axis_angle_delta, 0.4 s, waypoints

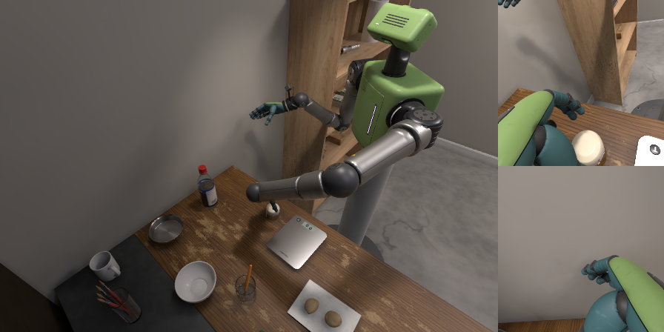R 510 -256 296, 74 50 -44, 54 -84 -4, 96, tips 15 -13 123, 21 106 124, 4 107 126, -13 107 122, -27 103 103. L 489 131 119, -33 0 -95, 10 99 -3, 76, tips 15 -1 124, 24 -92 126, 7 -92 125, -10 -40 66, -21 -39 60. Camera 621 888 1012, -3 -75 -67, -100 8 -5

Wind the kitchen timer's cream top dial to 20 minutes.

right position: 0.0 0.0 0.0; rotation: -0.64 0.26 -0.72 0.1; thumb: 0.0 0.0 0.0; index: 0.0 0.1 0.0; middle: 0.0 0.1 -0.1; ring: 0.0 0.1 0.0; little: 0.0 0.1 -0.1
left position: -1.5 4.9 3.3; rotation: -0.03 0.70 0.71 22.5; gripper: 7.6; thumb: 0.0 0.0 0.0; index: 0.0 0.1 0.0; middle: -0.1 0.0 0.0; ring: 0.0 0.0 0.0; little: 0.0 0.0 -0.1
